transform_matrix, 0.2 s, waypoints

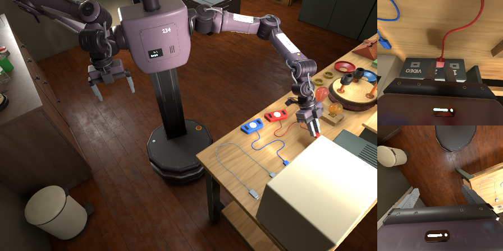R 381 -225 361, 0 0 -100, 0 100 0, 110. L 625 528 77, 53 17 -83, -31 95 0, 20. Base. Camera 1099 -103 891, -65 12 -75, 28 95 -10
right matrix: -1.000 0.001 -0.002 0.381 0.001 1.000 -0.001 -0.225 0.002 -0.001 -1.000 0.361; gripper: 0.110
left matrix: -0.787 -0.311 0.533 0.625 -0.260 0.950 0.171 0.528 -0.560 -0.004 -0.829 0.077; gripper: 0.020
base: 0.000 0.000 0.000

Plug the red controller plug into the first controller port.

right matrix: -1.000 0.001 -0.002 0.382 0.001 1.000 0.000 -0.226 0.002 0.000 -1.000 0.361
left matrix: -0.761 -0.393 0.516 0.611 -0.325 0.920 0.220 0.556 -0.561 0.000 -0.828 0.065; gripper: 0.000
